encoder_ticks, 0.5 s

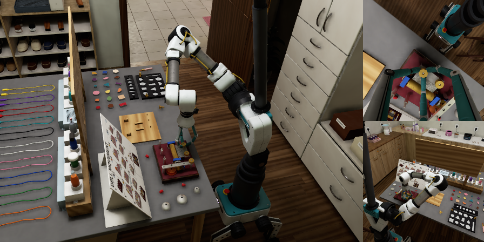R joints 148 35 -122 126 -62 69 158, 392 -74 68, 0 -1 -100, -12 99 -1, 19, tips 0 -16 199, 13 8 199, -14 8 199. Torso joints 174. Base. Camera 758 982 1228, -23 -71 -67, -96 26 6
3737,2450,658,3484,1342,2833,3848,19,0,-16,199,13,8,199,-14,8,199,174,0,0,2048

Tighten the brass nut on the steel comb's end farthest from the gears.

3733,2453,663,3484,1341,2837,3826,21,0,-18,199,14,8,199,-16,9,199,174,0,0,2048
